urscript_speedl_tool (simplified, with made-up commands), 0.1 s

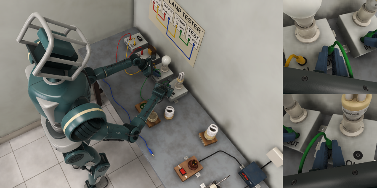R 223 1399 956, 37 63 68, 88 0 -47, 11. L 165 1397 1050, 73 68 1, 0 2 -100, 11. Base. Camera 1459, 3 84 54, 100 -4 0

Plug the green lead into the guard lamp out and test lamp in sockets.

right: speedl(in_tool([0.000, 0.000, 0.000, 0.00, 0.00, 0.00]), a=5)
right: rq_move(255)
left: speedl(in_tool([-0.023, -0.003, 0.005, 0.00, 0.00, 0.00]), a=5)
left: rq_move(255)
set_base([0.000, 0.000, 0.00])
